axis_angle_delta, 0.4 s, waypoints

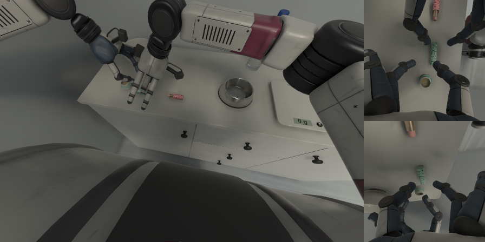R 543 206 65, -4 44 -90, -100 0 5, 36, tips 0 -28 145, 23 102 129, 0 26 146, -23 101 130. L 572 266 79, 9 -44 -90, -99 0 -10, 36, tips 0 28 145, 23 -98 133, 0 -26 147, -23 -102 129. Camera 245 13 403, 45 9 -89, 20 -98 0

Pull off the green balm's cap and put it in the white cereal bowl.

right position: 0.0 0.0 0.0; rotation: -0.77 0.63 -0.05 0.8; gripper: 3.6; thumb: 0.0 0.0 0.0; index: 0.0 -0.1 0.0; middle: 0.0 -0.1 0.0; ring: 0.0 0.1 -0.1
left position: -2.6 -0.8 -1.5; rotation: -0.46 0.87 -0.19 0.9; gripper: 3.7; thumb: 0.0 0.0 0.0; index: 0.0 -0.5 -0.5; middle: 0.0 0.0 0.0; ring: 0.0 0.0 0.0
